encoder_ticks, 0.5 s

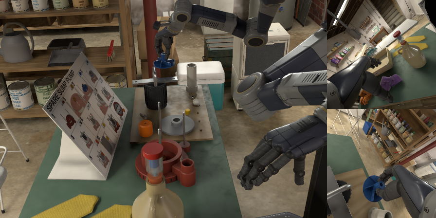R joints 87 37 -70 97 6 -85 53, 413 -517 183, 0 0 -100, 41 -91 0, 17, tips 15 32 124, 24 64 125, 6 63 124, -10 42 56, -22 42 51. L joints -3 51 79 120 0 -114 -81, 389 427 311, 26 8 -96, -96 1 -26, 96, tips 15 12 123, 21 -106 124, 4 -106 125, -13 -107 122, -28 -104 102. Torso joints 730. Base. Camera 670 916 789, -14 -85 -51, -98 19 -5
3037,2467,1253,3148,2113,1078,2649,17,15,32,124,24,64,125,6,63,124,-10,42,56,-22,42,51,2010,2631,2948,3417,2047,748,1131,96,15,12,123,21,-106,124,4,-106,125,-13,-107,122,-28,-104,102,730,0,0,2048

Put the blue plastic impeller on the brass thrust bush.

2863,2563,1310,3206,2188,934,2688,2,16,43,121,23,58,124,6,59,123,-10,44,55,-21,42,51,2008,2629,2951,3416,2049,751,1130,96,15,12,123,21,-106,124,4,-106,125,-13,-107,122,-28,-104,102,731,0,0,2048
